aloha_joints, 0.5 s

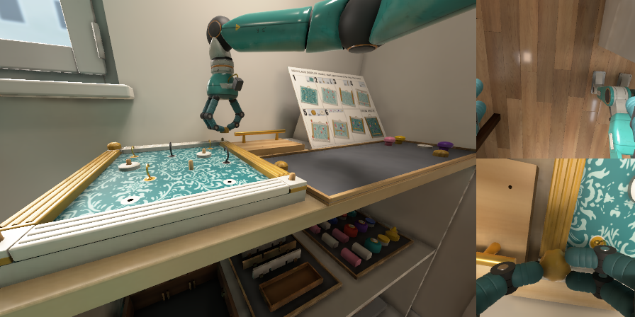R joints 111 54 -67 74 -90 96 121, 620 -179 863, 0 -1 -100, -24 97 0, 17, tips 0 -19 129, 12 16 131, -12 16 131. L joints 97 124 -53 131 -65 93 -52, 330 396 954, -2 8 -100, 2 -100 -8, 126, tips 0 75 145, 12 -74 147, -12 -74 147. Torso joints 357. Base. Head -23 17. Camera 178 -36 923, 88 -37 -30, -39 -92 0
[1.697, 2.158, -0.924, 2.286, -1.133, 1.632, -0.906, 1.00, 0.000, 0.075, 0.145, 0.012, -0.074, 0.147, -0.012, -0.074, 0.147, 1.936, 0.941, -1.173, 1.290, -1.569, 1.675, 2.107, 0.14, 0.000, -0.019, 0.129, 0.012, 0.016, 0.131, -0.012, 0.016, 0.131, 0.357, 0.000, 0.000, 0.000, -0.399, 0.299]

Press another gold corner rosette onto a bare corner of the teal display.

[1.697, 2.160, -0.925, 2.285, -1.132, 1.630, -0.908, 1.00, 0.000, 0.075, 0.146, 0.012, -0.074, 0.147, -0.012, -0.074, 0.147, 1.950, 0.893, -1.178, 1.237, -1.581, 1.666, 2.079, 0.02, 0.000, -0.008, 0.124, 0.012, 0.006, 0.126, -0.012, 0.006, 0.126, 0.357, 0.000, 0.000, 0.000, -0.396, 0.300]
